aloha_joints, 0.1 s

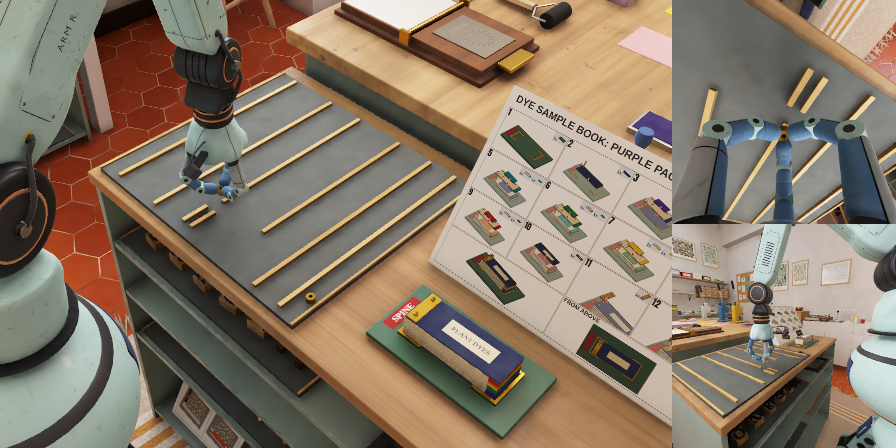R joints -18 35 121 -6 18 -65, 382 128 42, 1 0 -100, 3 100 0, 10, tips 0 -13 132, 11 6 132, -11 6 131. Torso joints 303. Base. Camera -174 -639 880, 53 48 -70, 70 -72 3
[-0.309, 0.612, 2.117, -0.100, 0.311, -1.137, 0.07, 0.000, -0.013, 0.132, 0.011, 0.006, 0.132, -0.011, 0.006, 0.131, 0.303, 0.000, 0.000, 0.000]

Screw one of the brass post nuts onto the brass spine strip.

[-0.203, 0.581, 2.135, -0.060, 0.320, -1.376, 0.00, 0.000, -0.009, 0.129, 0.005, 0.003, 0.128, -0.005, 0.003, 0.127, 0.303, 0.000, 0.000, 0.000]
